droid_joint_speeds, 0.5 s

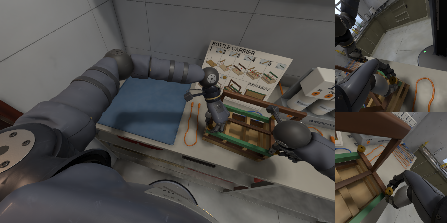R joints 56 55 -73 125 38 -115 124, 440 -294 136, -1 -1 -100, 43 -90 1, 18, tips 15 30 124, 24 64 126, 6 62 125, -10 43 56, -22 42 51. L joints 80 21 -96 88 115 -62 -67, 441 -30 137, 0 -1 -100, 56 83 -1, 18, tips 15 -29 125, 24 -62 126, 6 -62 125, -10 -43 56, -22 -42 51. Torso joints 742. Base. Head 25 55. Camera 116 30 643, 52 24 -82, 42 -91 0

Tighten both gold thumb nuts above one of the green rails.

[0.02, 0.13, -0.07, 0.11, -0.12, 0.29, -0.36, 0.76, -0.007, -0.022, 0.004, 0.003, 0.023, 0.005, 0.000, 0.009, 0.001, 0.000, 0.000, 0.000, 0.000, 0.000, 0.000, 0.04, 0.14, -0.08, 0.25, -0.19, 0.33, 0.53, 0.76, 0.000, 0.033, 0.008, 0.003, -0.020, 0.005, 0.000, -0.012, 0.003, 0.000, 0.000, 0.000, 0.000, 0.000, 0.000, -0.001, 0.000, 0.000, 0.000, 0.00, 0.00]
